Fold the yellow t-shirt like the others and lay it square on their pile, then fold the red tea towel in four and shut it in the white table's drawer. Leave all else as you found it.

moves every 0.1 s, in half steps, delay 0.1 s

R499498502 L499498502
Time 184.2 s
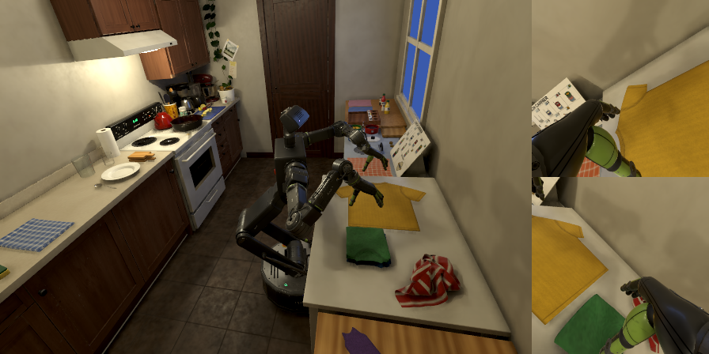C529 R595690509501600500600499496096t515488623i521606624m504606625r487607622l472604602e519688481 L637702607501600500400501503096t515512623i521394624m504394625r487393622l472396602e605668684

B495498495
B484493483
R492496501 B470486469
B458481457
B453479452
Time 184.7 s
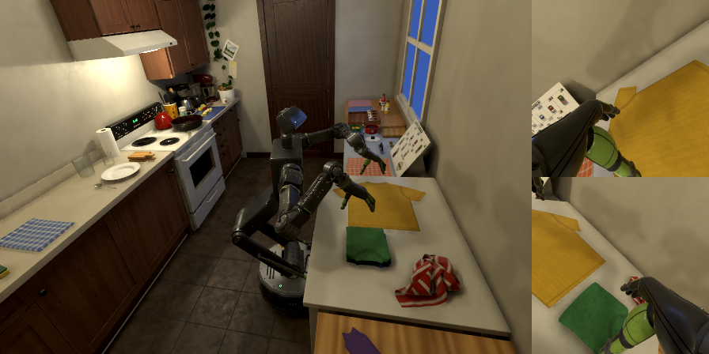C529 R580690501500600500599500490096t515488623i521606624m504606625r487607622l472604602e506688478 L629703596500600499400500510096t515512623i521394624m504394625r487393622l472396602e601668676

B454480453
B462483461
B475489474
hold
hold
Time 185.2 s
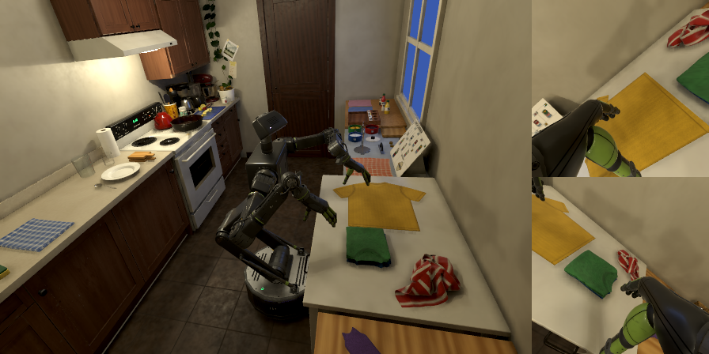C529 R540689485501600500597499476096t515488623i521606624m504606625r487607622l472604602e464688473 L602701572501600500403501523096t515512623i521394624m504394625r487393622l472396602e588668655

hold
hold
hold
L490494499
hold
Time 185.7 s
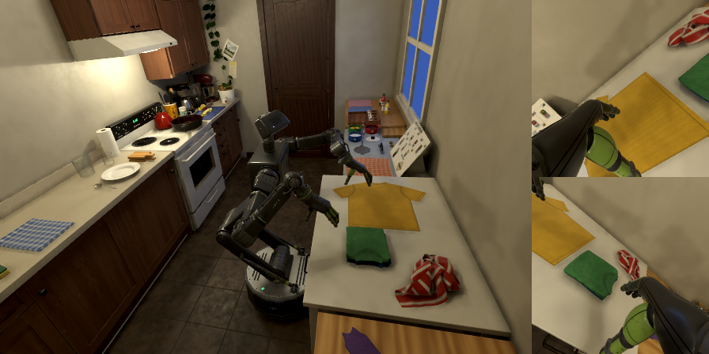C529 R543690485501600500597500476096t515488623i521606624m504606625r487607622l472604602e464688473 L604702573500600500403500523096t515512623i521394624m504394625r487393622l472396602e588668655

hold
hold
hold
hold
hold
R500498503
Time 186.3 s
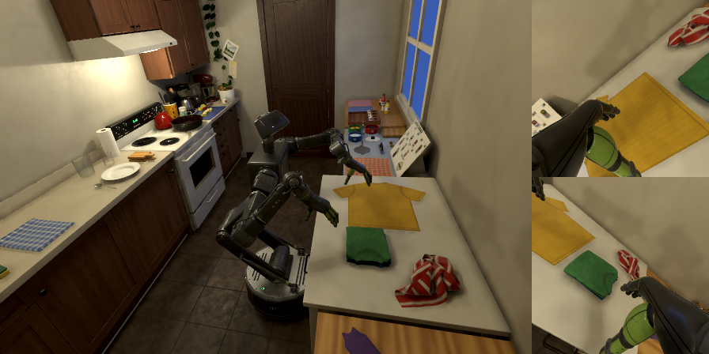C529 R543690485501600500597500476096t515488623i521606624m504606625r487607622l472604602e463688473 L604702573500600500403500523096t515512623i521394624m504394625r487393622l472396602e588668655

R503500505501500498500
R505502507
R506502508503500500500e511508499
R508502509503500500500e510508498
R511504509504500498500e508506499
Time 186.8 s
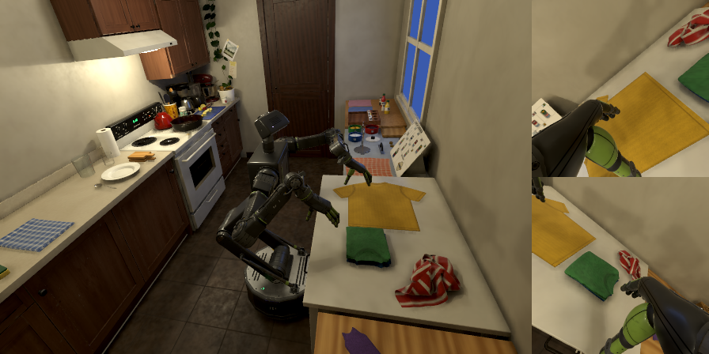C529 R544691487501600502597499476096t515488623i521606624m504606625r487607622l472604602e464688473 L604702573500600500403501523096t515512623i521394624m504394625r487393622l472396602e588668655

R512506510e514508499
R515504513504500498500e517508499
R515506516506500500500e513508498
R517506517506500500500e515508497
R520506517504500498500e515508497
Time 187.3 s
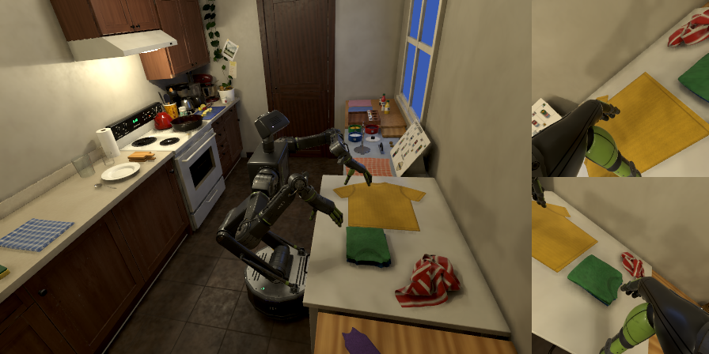C529 R549693490501600507597500477096t515488623i521606624m504606625r487607622l472604602e468690472 L604702573500600500403500523096t515512623i521394624m504394625r487393622l472396602e588668655

R521506518504498498500e515506497
R522506521504498498500e523506498
R522504524504500498500e525504498
R523504525504500498500e525502498
R523504525503498500500e524502497
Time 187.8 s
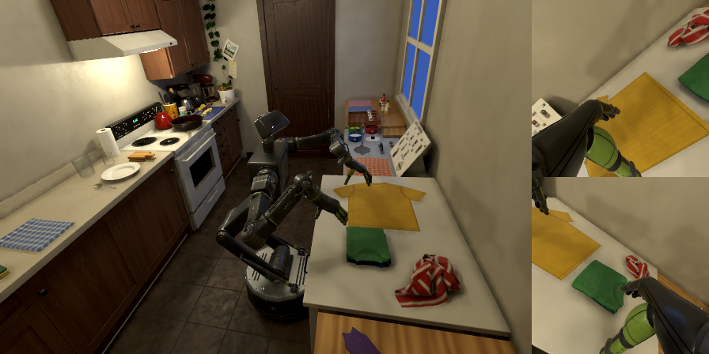C529 R555695496502599511598500478096t515488623i521606624m504606625r487607622l472604602e473690472 L604702573500600500403500523096t515512623i521394624m504394625r487393622l472396602e588668655

R523504525503498500500e524502497
R525504526e524498497
R525502526501498498500e525494498
R523500525500498500500e524492497
R520502525e521490497
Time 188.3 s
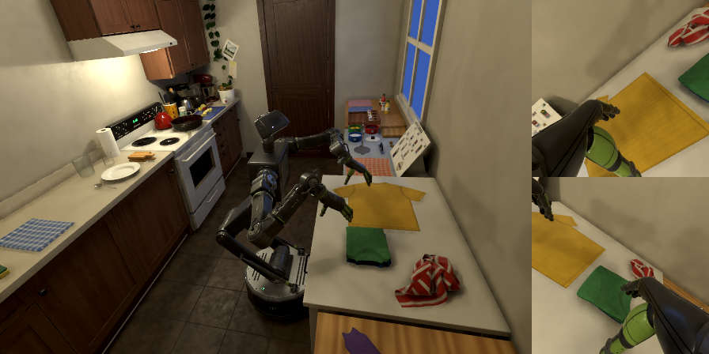C529 R562696502502599512598500481096t515488623i521606624m504606625r487607622l472604602e480689471 L604702573500600500403501523096t515512623i521394624m504394625r487393622l472396602e588668655

R519500524e520484498
R519500521497500500500e520480498
R516500519e513478498
R514500517497500500500e514480499
R513500516497500500500e511478499
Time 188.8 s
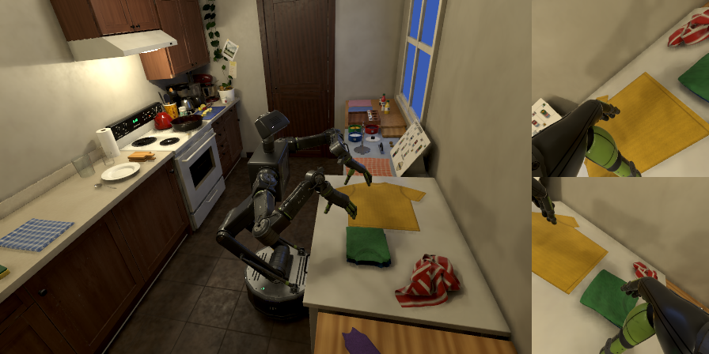C529 R568697508501600510598501481096t515488623i521606624m504606625r487607622l472604602e486685470 L604702573500600500403500523096t515512623i521394624m504394625r487393622l472396602e588668655

R512500513496502499500e513478500
R509500511494502500500e511478499
R508500509496502502500e507480498
R506498508497502500500e506480500
R506498505496502499500e503480500 Le500500500
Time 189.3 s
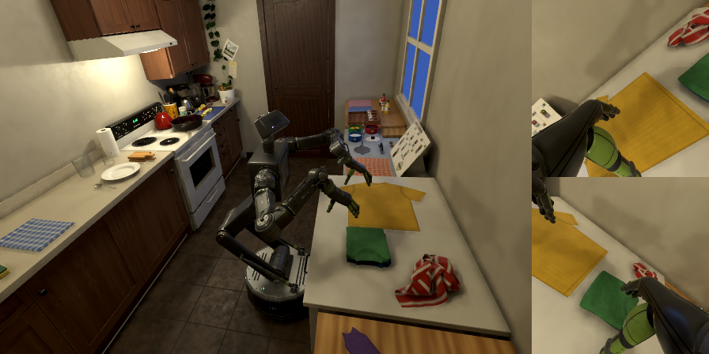C529 R571697510500600506598501480096t515488623i521606624m504606625r487607622l472604602e489679470 L604702573500600500403500523096t515512623i521394624m504394625r487393622l472396602e588668655

R505500504496504499500e502484501
R503498503497504500500e503486503
R503498503497502500500e503484503
R502498501497502500500e502488501
R502498501497502500500e502490501
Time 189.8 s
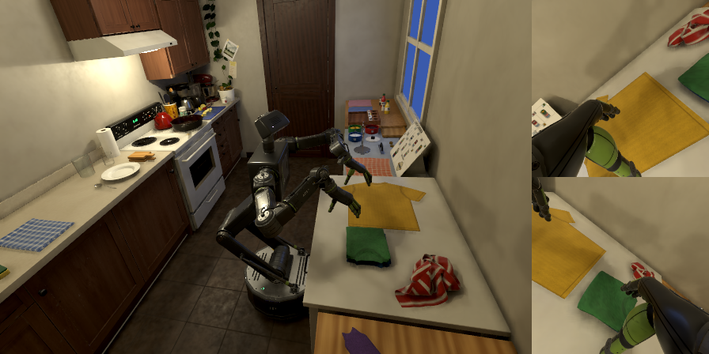C529 R573698511500600502597500478096t515488623i521606624m504606625r487607622l472604602e490675470 L604702573500600500403500523096t515512623i521394624m504394625r487393622l472396602e588668655

R500498503497502500500e500490500
R499496502
R499496502
hold
hold
hold
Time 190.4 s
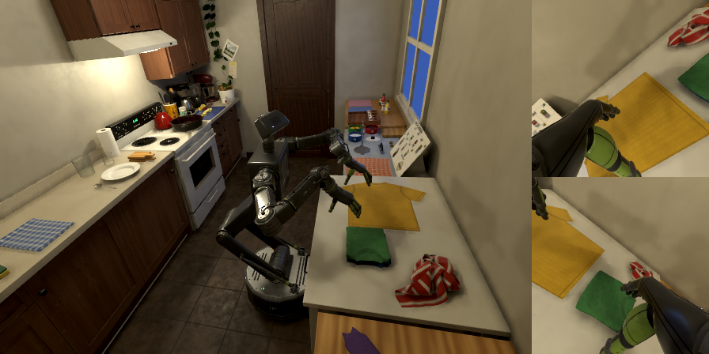C529 R573698510500600500597500477096t515488623i521606624m504606625r487607622l472604602e490673470 L604702573500600500403500523096t515512623i521394624m504394625r487393622l472396602e588668655

hold
hold
R496496505
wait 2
R512500520t500502501i500498501m500498500r500498500l500498501 L492500530t500498501i500502501m500502500r500502500l500502501
R524502539t500505501r500495500l500496502 L485502558t500495502i500503501r500505500l500504502
R531504550t500516504i500492503m500495501l500497502 L483504569t500496501i500504501m500505500l500503502
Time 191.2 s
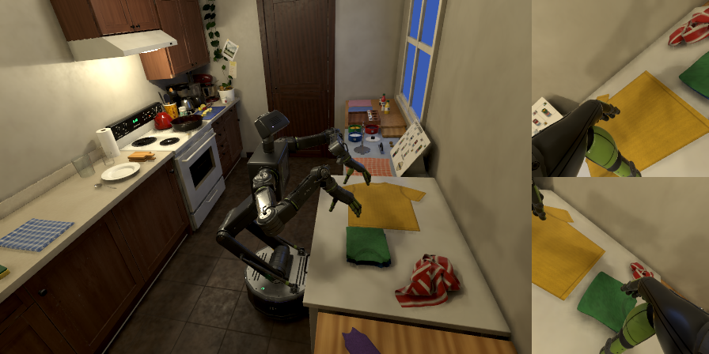C529 R574698513500600501597500477096t515489623i521605625m504605625r487606622l472603603e492673470 L603702577501600500403501523096t515511623i521395625m504395625r488394622l472397603e588668657

R531506547t500505501i500494501m500495500r500495500 L484506568t500495501i500506501m500505500r500505500
R526510540498500499500i500496500 L484508562t500496500m500505500r500504500
R524512536t500498499i500501499m500496500r500495500l500498501 L485510558t500493502i500503501m500501500r500505500l500504502
R524514536t500500499i500504498m500495500l500497502 L485512555t500482503i500508502m500504501r500504500
R524514536i500498498r500495500 L486512554t500499500i500503500m500505500r500505500
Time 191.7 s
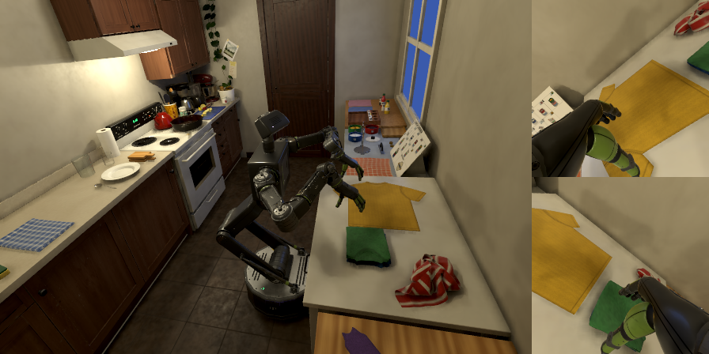C529 R582701524500600500597500477086t515496625i521595627m504599626r488598622l472600605e506672473 L599705593501600499403501523087t515503625i521402626m504400625r488402622l472401605e586671673

R523516535m500496500r500496500l500497501e537494516 L486514551i500501499l500502501
R520516532t500502499i500508498m500495500r500495500l500495502e535496514 L487514546502502501500t500503497i500503498m500504499r500505500l500502501e483504548
R518516528t500504500r500496500 L486516544t500501499i500500499m500505500
R518518526500502500500t500505500i500509499m500495500r500495500l500496501 L489514541t500493499i500503499m500505500r500505500l501504501
R515522523t500505500m500495500 L490520536t500496500i500504500m500505500l501504502
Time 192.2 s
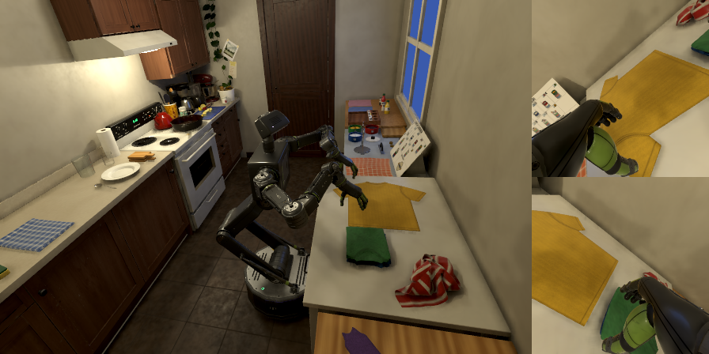C529 R588706533500600500597500477083t515499624i521603625m504592626r488591622l473591609e516672477 L596709606500600500403500524076t515499625i521408625m504408625r488409622l472404607e582673687

R512520520t500505500m500495500r500495500l500498500 L491518532i500505500m500505500r500505500l500504502
R510522516498500499500t500504500m500495500 L489518528t500496500i500506500m500505500l500505502
R508522515t500505500m500495500r500495500l499500499 L489518525t500493500m500501500r500505500l500507501
R508524512t500504500m500496500r500496500l499501499 L490520521t500497500i500504500m500504500r500504500l500504500
R507526511t500504500m500495500r500495500l499502499 L493522518t500496500i500506500m500505500r500505500l500501499
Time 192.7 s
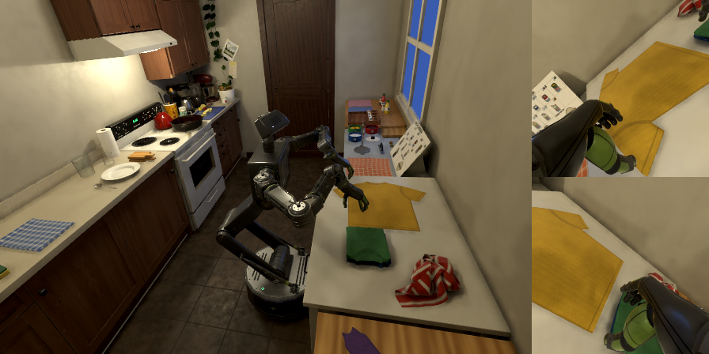C529 R592712538500600500597500476073t515506624i521604625m504584626r488585622l473584611e522675480 L594715614500600500403500524062t515491625i521415625m504414625r488415622l473415610e578677695

R505528510t500504500m500496500r500496500l499503498 L491526516t500496500r500504500l499498499
R503532508t500504500m500495500r500495500l499508498 L491528516i500505500m500505500r500505500l499503498
R503536508t500504500m500496500r500496500 L493530515t500496500i500504500m500505500r500504500l499504498
R505536507t500509500m500495500r500495500 L494532513t500496500i500505500m500505500r500505500
R503538505t500507499i500495501m500498499r500507500 L494534510t500496500i500505500m500505500r500504500
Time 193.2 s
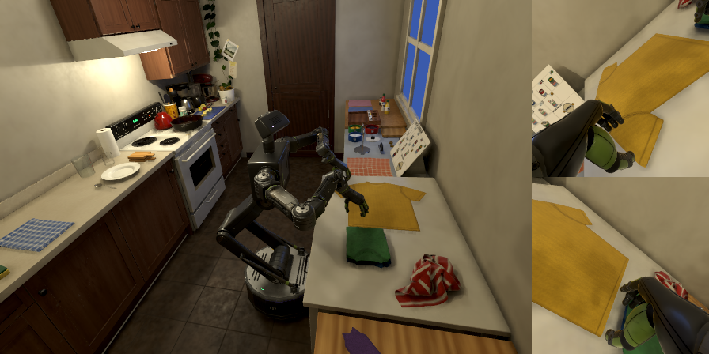C529 R593722540500600500597500476064t515512624i521604625m504578626r488578622l473589609e525679481 L592723618500600500403500524050t515486625i521422625m504421625r488422622l473421609e575681700

R502542504t500503500i500496501m500495500r500496500l500497500e502514501 L494536510t500496500i500505500m500505500r500505500l500505500
R500544503t500503500i500488500m500496500r500495500l500489500 L494538508t500496500i500504500m500505500r500504500
R500540503i500489499r500495500l500489500 L495536503t500496500
R499524502i500491499r500496500l500489500 L496520502t500498500i500501500m499500500
Rt499502500i500490500l500495500 L499506502t500493499i500504500m500502500
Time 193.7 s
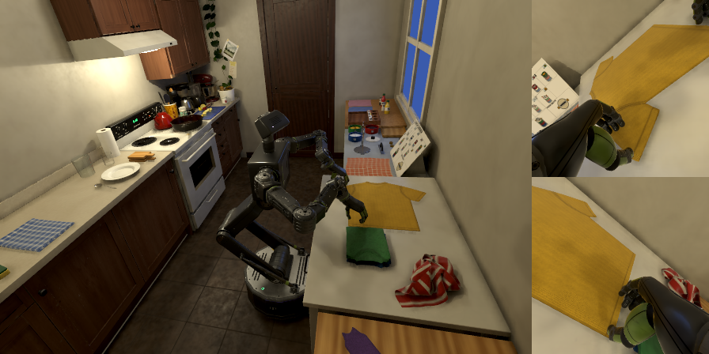C529 R594733541500600500597500476047t516519624i521590625m504572625r488574622l472579609e525684482 L591733620500600500403500524037t515481625i521428625m504428625r488428622l472426609e572687703

Rt499502500i500487500l500496500 Lt500498500i500501500m500501500
R497498500t500503500i500487500 Lt500495499i500502500m500502500
Rt500502500i500489500 Lt500501500i500498500m500499500
Rt501509498i500498500m500497499 Lm500499500
R498498499t500501500i500496500m500499500 L497496500
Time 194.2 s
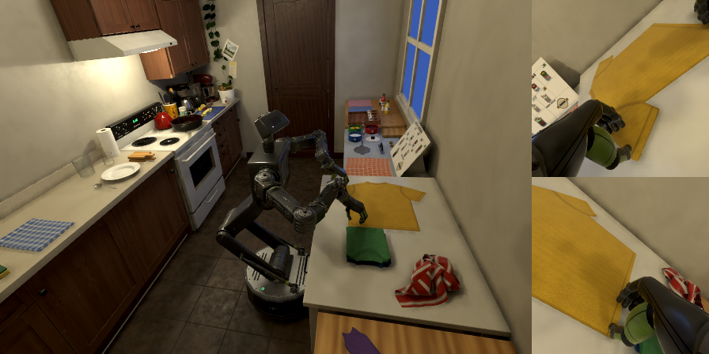C529 R594733541500600500597500476036t515522624i521574625m504572625r488572622l472574609e525684482 L591734620500600500403500524032t515476624i521430625m504429625r488428622l472426609e572687703

Rt500506499m500498499
R498498499t500496501m500501500 L497496500
hold
hold
Rt500498500
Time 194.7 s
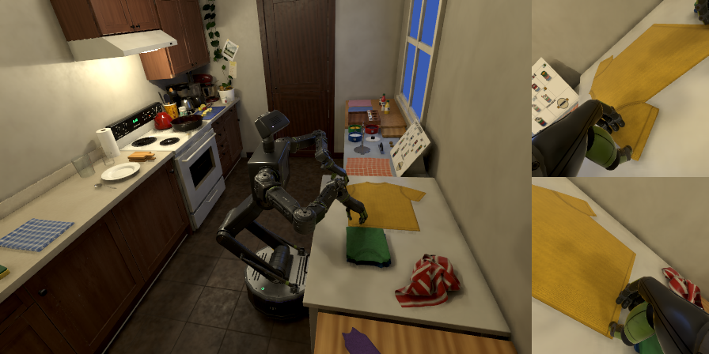C529 R594733541500600500597500476033t515523624i521571625m504571625r488572622l472574609e525685482 L591733620500600500403500524034t515478624i521428625m504428625r488428622l472426609e572687703

R499504502 L497502500
R499512504 L497510500e500500500
R498516506 L496516502e499500502
R498514506 L497514500
R499512504 L497512500
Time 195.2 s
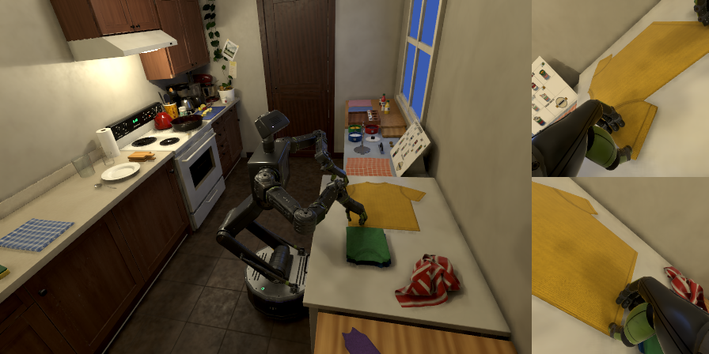C529 R594736542500600500597500476034t515522624i521571625m504571625r488572622l472574609e526686482 L591736620500600500403500524034t515478624i521428625m504428625r488428622l472426609e572687703

R499510502 L497510500
R497508500 L497508500
R498506499 L497504500
L497502500
hold
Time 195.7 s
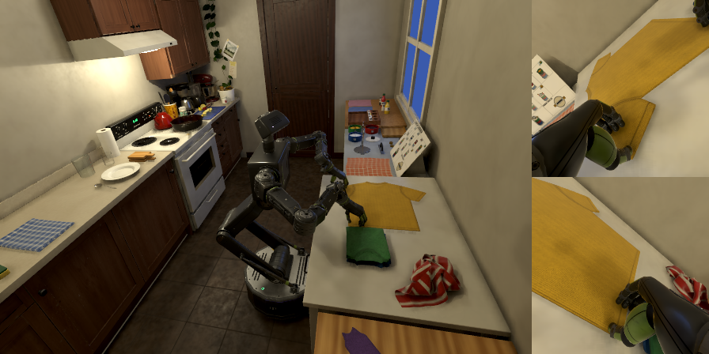C529 R594739542500600500597500476034t515522624i521571625m504571625r488572622l472574609e526687483 L591738620500600500403500524034t515478624i521428625m504428625r488428622l472426609e572689703

R497500500
Rm500501501
hold
Ri501501500m499501501 L500500500
L500502500
R499502502
L497502500
hold
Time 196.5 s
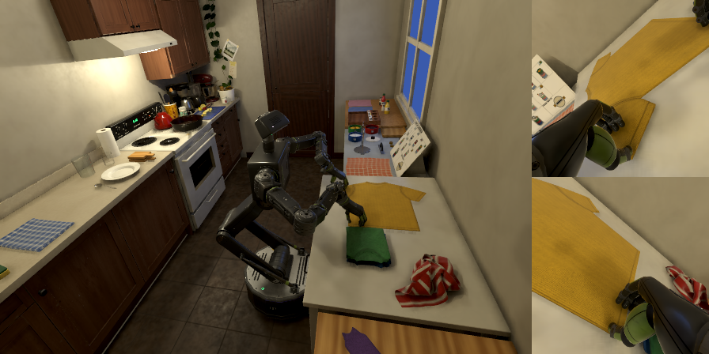C529 R594739542501600500597499476034t515522624i521571625m504571625r488572622l472574609e526687483 L591739620500600500403500524034t515478624i521429625m504429625r488428622l472426609e572689703

hold
R500502500i500501500r500496500l500496500 L500502500r500503500l500503500
R501502498t500508499i499497500m501498500r500494500l500494500 Lt500492499i500504500m500502500r500505500l500505500
R501502498t501519495i499491498m501495498 L503502500t501480495i500510498m500505499
R503502500t503530490i499485496m501492497l500497500 L504502498t503468490i500516496m500508498r500503500l500503500
R503500500t503529488i500483495m500491497r500497500l500497500 L503500500t503471488i500517495m500509497r500504500l500503500
R503498500t502519492m500493499r500497500l500497500 L501500498t502481492i500513496m500508498r500505500l500505500
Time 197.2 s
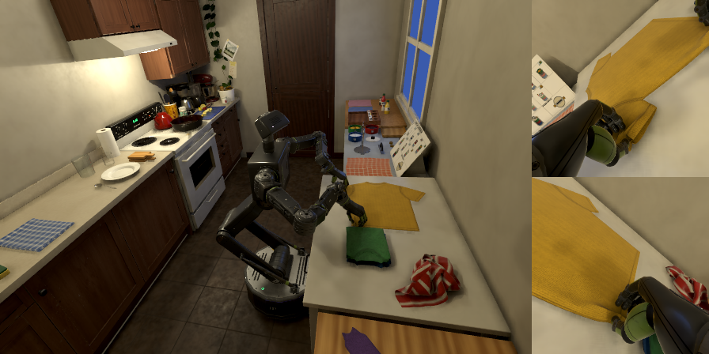C529 R595739542501600500597499476011t516539620i521563623m504566623r488566622l472569609e526688483 L592739620500600500403500524010t516460620i521437624m504433624r488433622l472431609e572689703

Rt501512495i500490497m500494499r500496500l500496500 L501498498t501489495m500506499r500505500l500505500
R503498500t501512495i499488497m500495500r500496500l500496500 L501498498t502489496i499512497m500505500r500505500l500505500
R504498498t501513494i499487496m500494499r500496500l500496500 L503498500t502489495m500504500r500504500l500504500
Rt501514494i499486496r500496500l500496500 L503498500t502488495i499514496m500504500r500504500l500504500
R503498500t501515493i499485495m500494498r500496500l500496500 L503500500t502487494i499514495m500504499r500504500l500504500
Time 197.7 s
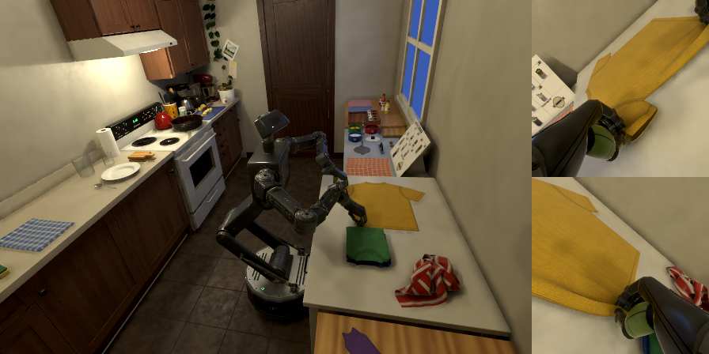C529 R596739542500600500597500476000t517547618i521560624m504559623r488561622l472563609e526688483 L592739620500600500403500524000t517452618i521440624m504443622r488440622l472438609e572689703

R503500500t502516493 L503500500t502485493i499515494m500504499
R504500498t502517492i500483494m500493498r500497500l501497500 L503500500i499516494m500504499r500503500l500503500
Rt502518491 L504500498t502484492
R501500498i500482494m500493498r500498500l500498500 L504500498t502483492i498518494m501504499
R503500500t502519490m500492497r500498500l500498500 Lt502482491m501504498r500502500l500502500
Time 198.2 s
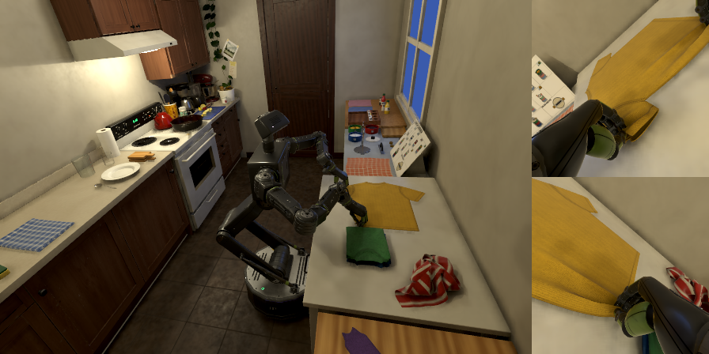C529 R597739541500600500597500476000t517547619i522560625m504557624r488556622l473558609e527688483 L594739619500600500403500524000t517451619i522441625m504446623r488445622l472442609e572689702

Ri498482493r500498500l500498500 L500500500i498518493m501505498
Rt502520490i498482493m501492497r500498500l500498500 Lt503481490i499520492m500506498r500502500l501502500
Ri498481493
Rt502521489r500499500l500499500 Lr500501500l500501500
Ri499480492m501492497r500498500l500499500 Lt502481490i496520492r500502500l500502500
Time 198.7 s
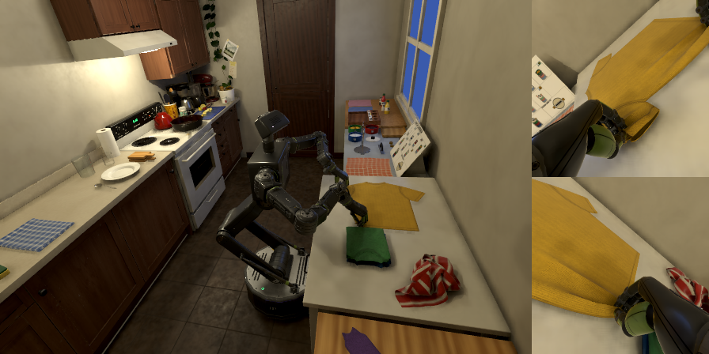C529 R598739541501600500597499476000t517547620i521560625m504556624r488554622l472555609e527688484 L594739619500600500403500524000t517451619i524441625m504447623r488447622l473445609e572689702

Rt503522488l500498500 Lm501504498
Rm500491496 Lt503481490
Ri500479491
L499502502i498521491m500505498
hold
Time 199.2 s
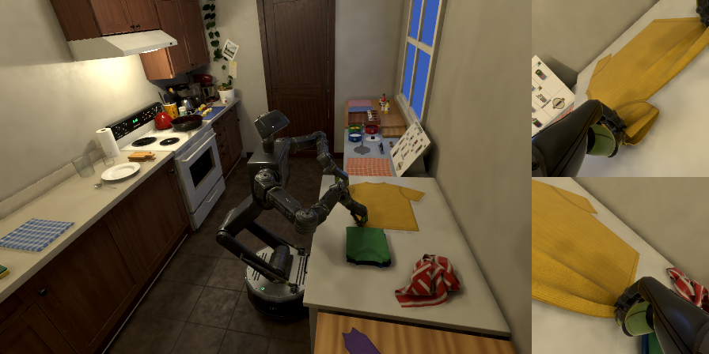C529 R598739541501600500597499476000t517547620i521559626m504555625r488552622l472553609e527688484 L594739619500600500403500524000t516449619i522441626m504448623r488449622l473447609e572689702

Rt502522488i495481492r500499500
Lr500501500l500501500
Lt504481489
hold
hold
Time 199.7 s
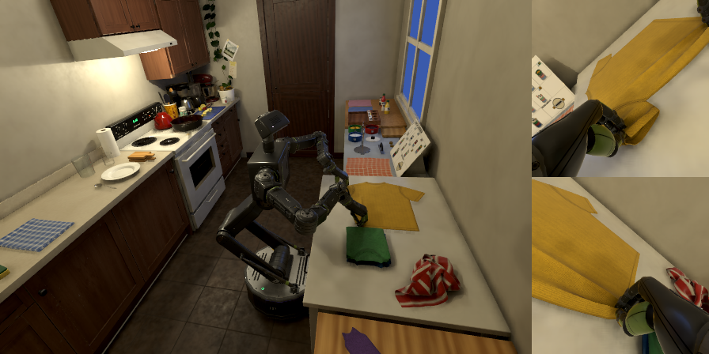C529 R598739541501600500597499476000t513548620i518559626m503556625r488551622l472553609e527688484 L594739619500600500403500524000t515449619i522441626m504448623r488449622l472447609e572689702

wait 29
R498500499500500503500 L499494502500498503500
R498496499500500506500 L500486500
R498494499502500507500 L503480500500500503500
R500492500502500507500 L501476498502502504500
R500490500502500507500 L504474498502500504500
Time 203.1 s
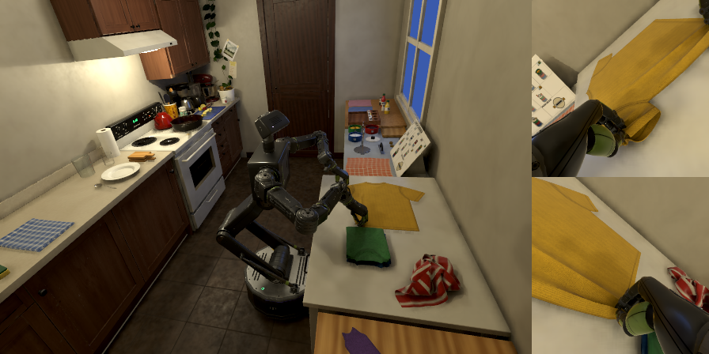C529 R598738541497600500597503477000t513548620i517559626m503556625r488551622l472553609e528687484 L595736619498600500403498523000t515449619i522441626m504448623r488450622l472448609e572688702

R501488498502500507500 L507472498502500504500i498522491
R503488500502500507500 L510472498502500504500
R503488500502500507500 L514470496500500506500
R504488498502500507500 L518470494500500506500t503481489m501505498
R506488500503500508500 L520470496500500506500
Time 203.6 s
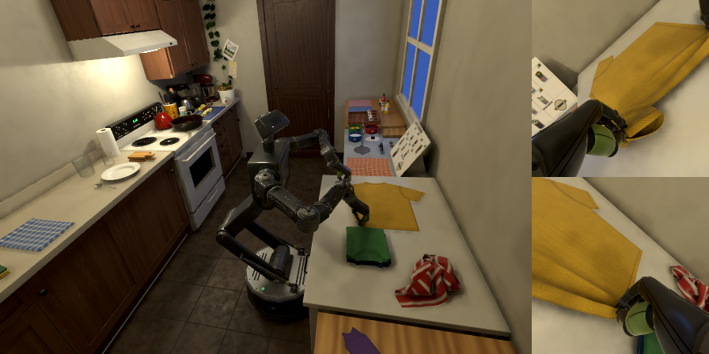C529 R598736541490600502597510477000t513548620i517559626m503556625r488551622l472553609e529685485 L597729618494600501403494524000t516449619i525442626m504449623r488450622l472448609e574684701

R507488498502500510500 L524468494503500505500t503481489
R507488498502500510500 L528470492503500505500
R507490498502500510500 L531472492500500506500
R508488499502500510500e513486509 L535472493500500506500e509478484
R510488498502500510500 L539474491500500506500e513480479
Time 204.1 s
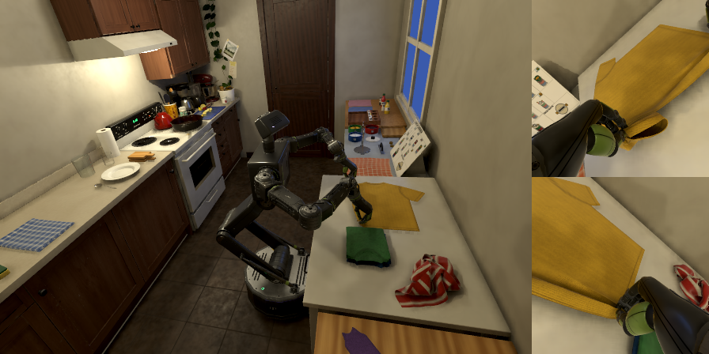C529 R600734541481598504595519477000t513548620i517559626m503556625r488551622l472553609e532684487 L604722617488599503404488524000t517449619i525442626m504449623r488450622l472448609e577680697

R510488498504500511500 L540476490502500507500r500501500
R511490496504500511500 L542480488502500507500
R511490496502500510500 L546482489502500504500
R513492498502500510500 L547488488502500504500
R513492498504500511500 L547490488500500506500
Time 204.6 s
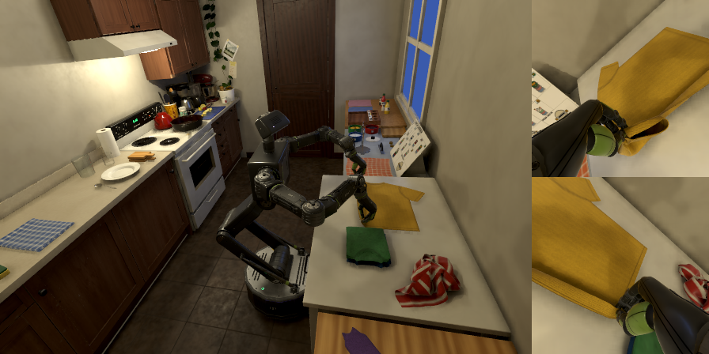C529 R603731540471596506593529477000t513548620i517559626m503556625r488551622l472553609e536681489 L616716614482598505405481523000t517449619i525442626m504449623r488451622l472448609e580677691

R511494496504500511500 L549494489502500507500
R511496496502500510500 L549498489502500507500
R511498496502500510500 L547502488500500506500
R513498498504500511500 L544504488500498506500
R513498498502500510500 L543508489502498504500
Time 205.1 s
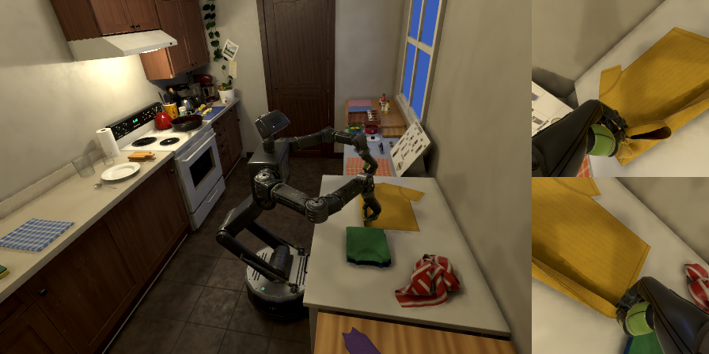C529 R607730539462592509589539478000t513548620i517559626m503556625r488551622l472553609e540681493 L629715611475597506406474523000t517449619i525442626m504449623r488451622l472448609e584676681

R510498498502500510500 L540512490502500504500
R508500497502500510500 L539516491500500506500
R508502499503500508500 L533516492500500506500
L520510496
hold
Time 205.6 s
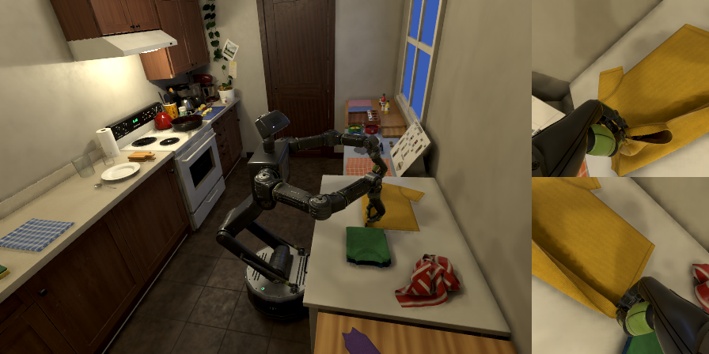C529 R610731538453588511585548479000t513548620i517559626m503556625r488551622l472553609e544681498 L641719608469595507408468522000t517449619i525442626m504449623r488451622l472448609e587677671

R496498502500500500500 L497496500501500498500
R497498500
hold
hold
hold
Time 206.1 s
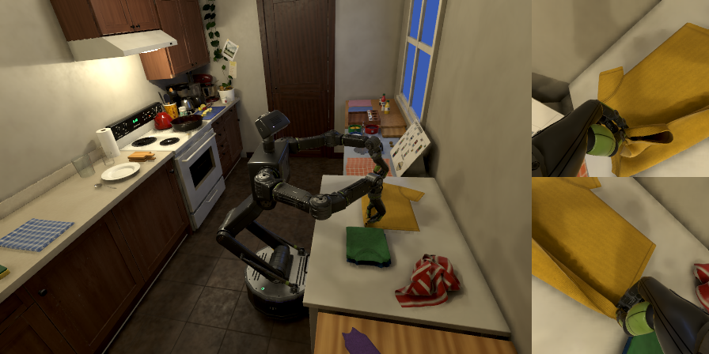C529 R610731538452587511585549479000t513548620i517559626m503556625r488551622l472553609e544681498 L641720608469595508408468522000t517449619i525442626m504449623r488451622l472448609e587677670

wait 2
L500500500
R501500498502500504500 L510508498500500503500
R504502498502500510500 L521518494500500506500
R507506498502500510500 L525524495502500507500
R508506499502500510500 L522526495503500505500
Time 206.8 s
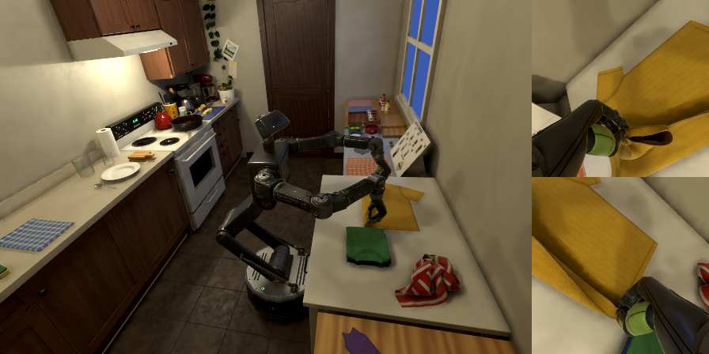C529 R611731538449585512582553480000t513548620i517559626m503556625r488551622l472553609e546681500 L645722607466594508409466522000t517449619i525442626m504449623r488451622l472448609e588678667

R506506500502500510500 L517524496502500504500
R504506501502500507500 L511524496500500503500l500501500
R504506498502500507500 L508524499500500503500
R504506498502500507500 L506524500502500504500e501504474
R503506500500500506500 L504522498502500504500
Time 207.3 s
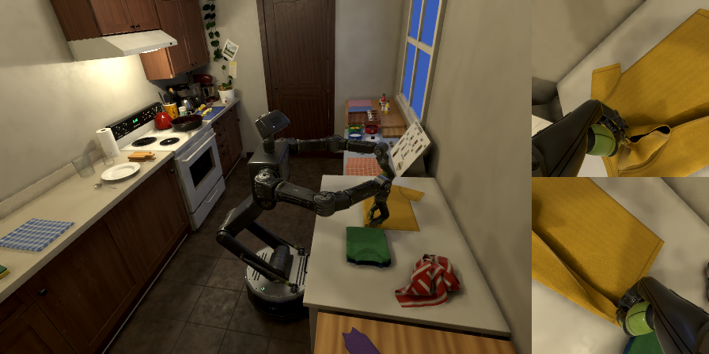C529 R613734538442580514578560481000t513548620i517559626m503556625r488551622l472553609e549682505 L649730606462592509411461522000t517448619i525442626m504449623r488451622l472449609e588681659

R500506500500498506500 L504520498500500503500
R500506500502500504500 L500520500500500503500
R501504498502500504500 L499516502
L497508500502500501500
R499498502
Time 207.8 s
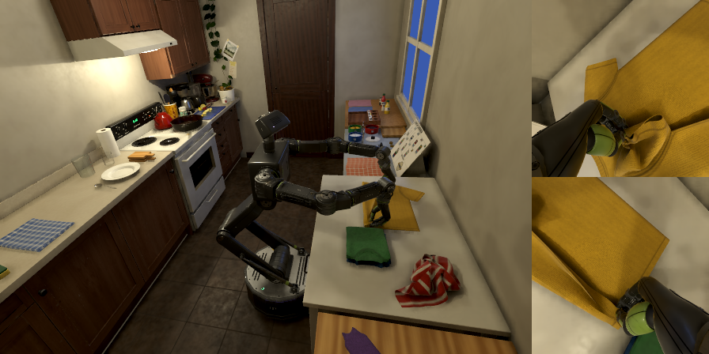C529 R613736537438577515575564482000t513548620i517559626m503556625r488551622l472553609e551683508 L650735606459591510412458522000t517448619i525442626m504449623r488451622l472449609e588682655

hold
hold
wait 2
L496498502
hold
hold
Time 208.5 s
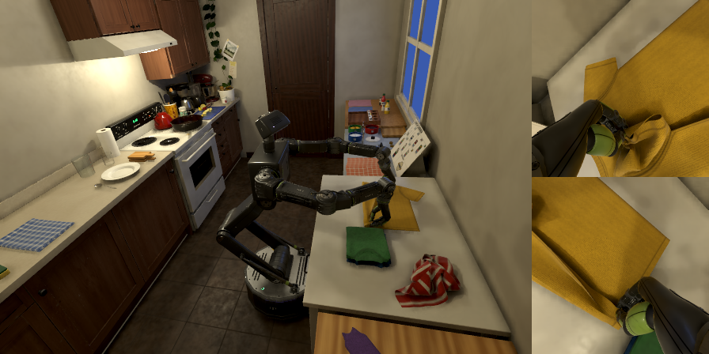C529 R613736537438577515575564482000t513548620i517559626m503556625r488551622l472553609e552683509 L650736606459591510412458521000t517448619i525442626m504449623r488451622l472449609e588683654

hold
R501498498498500493500t506519490i503481492r500501500 L502496501498500496500t502484491i495519492m500504498r500499500l500499500
R504498498496500486500t504507498i503488496m502495498r500504500l500503500 L503496500497500492500t500496498i496511496m500499500r499495500l500495500
R506496500496500483500t502493503i502497499m501501499r500507500l500506500 L504498498496500489500t499511504i496503499m500494502r500493500l500492500
R506496500494500482500t500485504i500502499m501505500r500507499l500507500e489494482 L504498498496500489500t499519505i497498499m500490502r500493500l500490500
R505498497494502482500t500483504i500502499m500505499r500508500l500506500 L506498500498500490500t499522505i497497499m500489502r500492500l500492500
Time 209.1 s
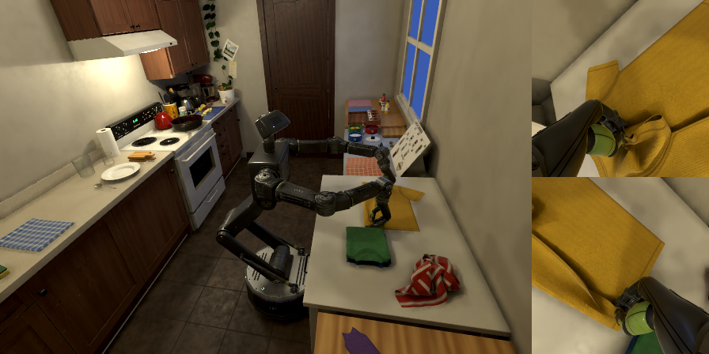C529 R615736537444582513580557481000t515547621i521559626m504557626r488554622l472556609e550683506 L651735605464593509410463522000t516449619i524442626m504449623r487447622l472445609e588683657

R505498497496502480500t500485502i501506500m500506500r500507500l500507500 L506498500498500490500t500520504i498496499m500490501r500493500l500494500
R504498498497500482500t500493501l500506500 L506498500498500487500t500508501i499495500m500495500r500494500l500495500
R504496498496500483500t500496500i500505500m500504500r500505500l500506500 L506498500498500487500t500504500i500495500m500496500r500494500l500495500
R506496500494500482500t500499500 L507498498496500489500t500500499
R507498498494500482500t500497500i500504500m500504500r500505500l500505500 L507498498498500490500t500502499i500496500m500496500r500495500l500495500
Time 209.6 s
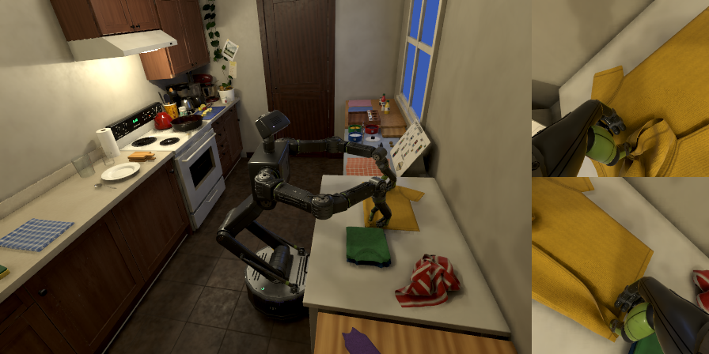C529 R618736536459591510588542478020t515528625i521564625m504564625r488564622l472566609e546682500 L654736605474596507407473523021t515472625i521437625m504436625r488437621l472434609e588684661

R507498498496500483500 L506496500498500490500t500502500l500497500
R505498497496500483500t500496500i500504500m500505500r500504500l500505500 L506496500496500489500t500504500i500495500m500496500r500495500l500495500
R504498498494500482500t500497500 L506498500496500489500r500497500l500497500
R506498500496500480500t500495500i500505500m500505500r500504500l500504500 L506498500496500489500t500505500i500495500m500496500r500496500l500496500
R507498498496500480500i500503500 L506498500496500489500r500497500l500497500
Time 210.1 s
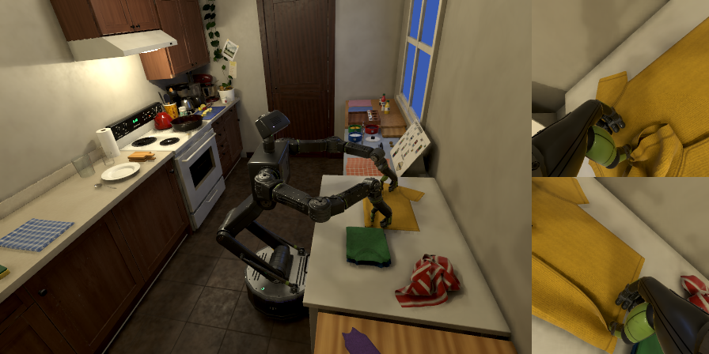C529 R620736536475597505594525477030t515525624i521569625m504570625r488570622l472572609e543683496 L656736604483598504404482524030t515476624i521430625m504431625r487430622l472428609e588685664

R504498498496500483500 L506498500498500490500
R501498498498500490500t500499500 Lt500501500
hold
R499498502
hold
